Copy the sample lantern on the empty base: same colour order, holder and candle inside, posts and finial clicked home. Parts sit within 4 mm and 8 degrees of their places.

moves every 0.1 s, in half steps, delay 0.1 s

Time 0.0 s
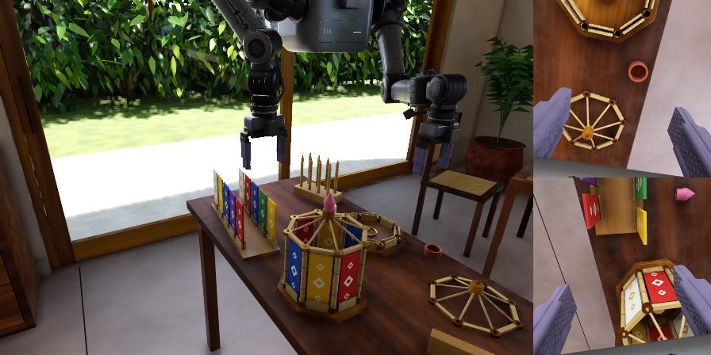C522 R500579462500600500586500550094e455452479 L614583467500600500586500550094e615540555

hold
B499500498
B498502492
B496503483
B494505474
B492506466
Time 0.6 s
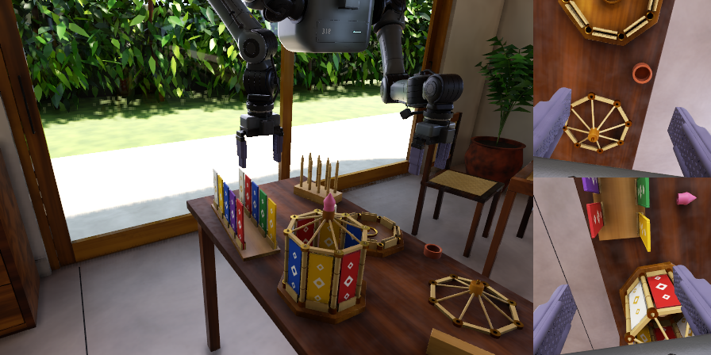C522 R496579465500600500588500547094e453452483 L610583466500600500588500547094e614540555

B491508459
B489510452
B487511445
B486512439
B485513433
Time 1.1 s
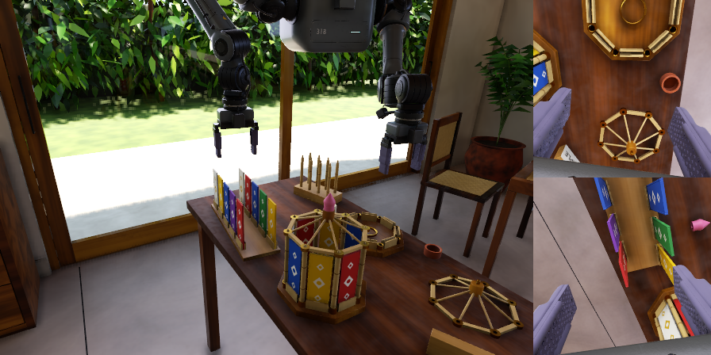C522 R477579486500600500595500530094e439452509 L589583466500600500595500530094e610540553

B484514429
B484514426
B483515423
B483516421
B482516420
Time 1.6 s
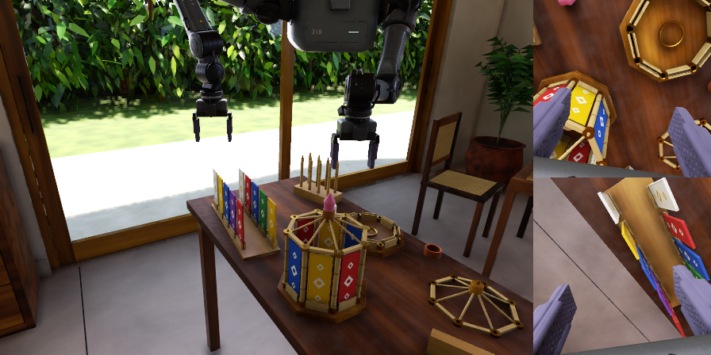C522 R455578523500600500600500502094e425452555 L558583472500600500600500502094e602540550

B482516419
B482516420
B483516422
B483515425
B484514428
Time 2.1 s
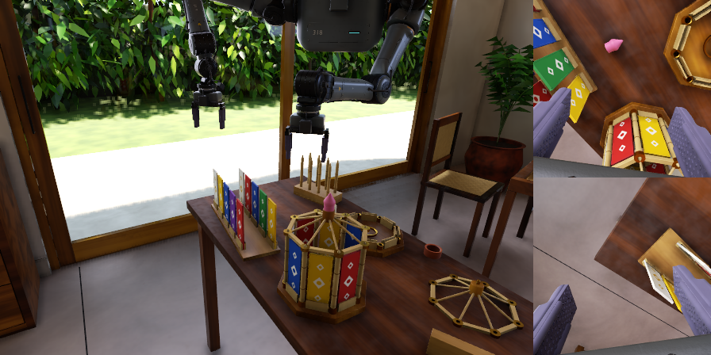C522 R446579569500600500596500472094e427452609 L528583489500600500596500472094e594540550

B485513433
B486512438
B487511443
B489510449
B490508456
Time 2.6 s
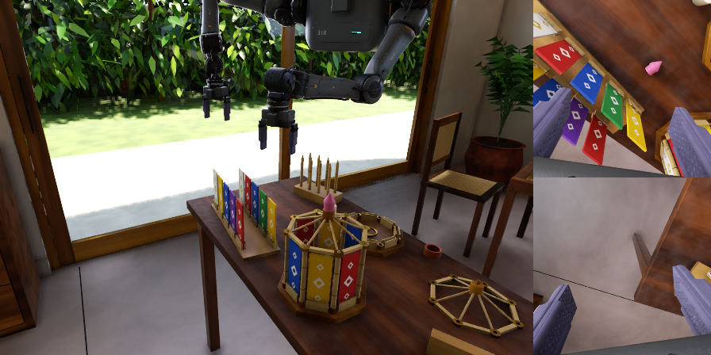C522 R448579606500600500586500449094e440452651 L508583509500600500586500449094e587540551

B492507463
B493505472
B495504480
B497502488
hold
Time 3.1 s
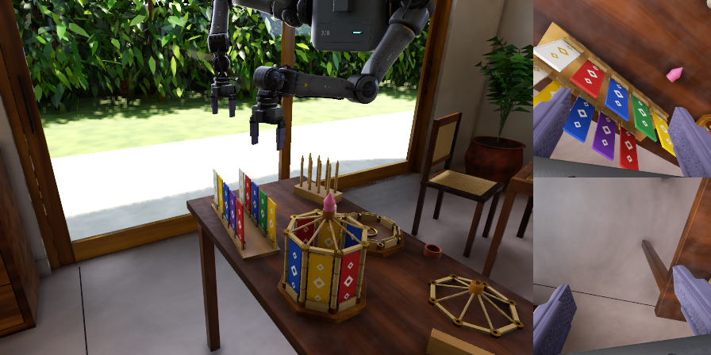C522 R452579623500600500580500440094e451452670 L501583520500600500580500440094e583540553

hold
hold
hold
hold
L523510490500494500500
L550520479500488500500
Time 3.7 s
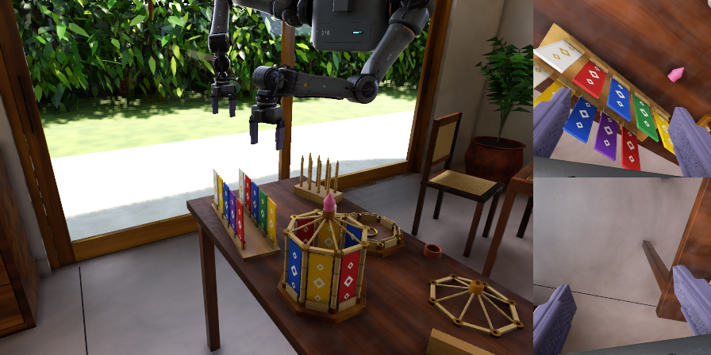C522 R452579623500600500580500440094e451452671 L501583520500600500580500440094e583540553

L576530467500484500500
L586536463500480500500
L593540459500478500500
L595540459500478500500
L595538459500478500500
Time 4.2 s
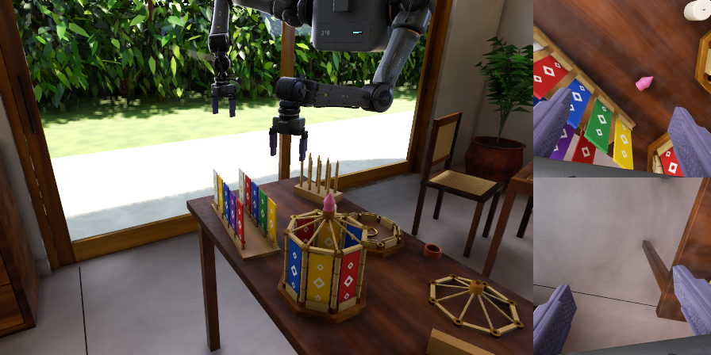C522 R452579623500600500580500440094e451452671 L521591511500600500588500453094e599548553

L595538459500476498500
L592538461500478498500
L593538459500478500500
L593538459500478500500
L595540459500478498500
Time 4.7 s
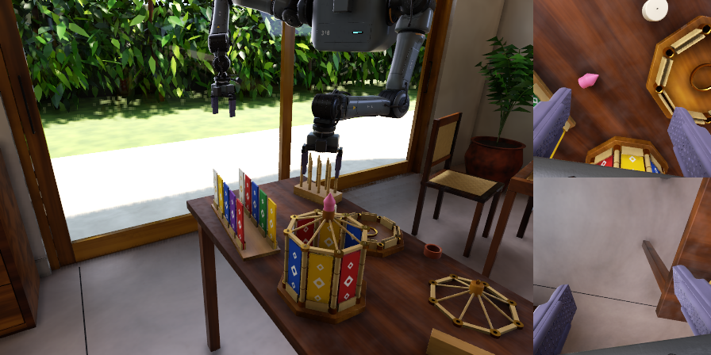C522 R452579623500600500580500440094e451452671 L547602500499600500596501474094e615553557

L592538461498478500500
L592538461498478500500
L592538461500478500500
L593538459500478500500
L595538459500478498500
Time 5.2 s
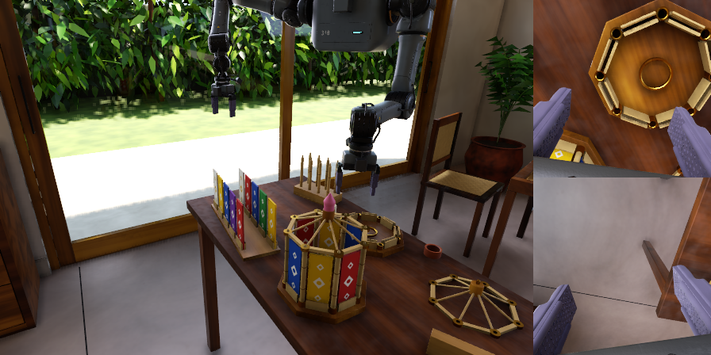C522 R452579623500600500580500440094e451452671 L573613489499600500600501495094e622555563

L595538459500478498500
L593538459498478500500
L593538459498478500500
L593538459500478498500
L593536457500478498500
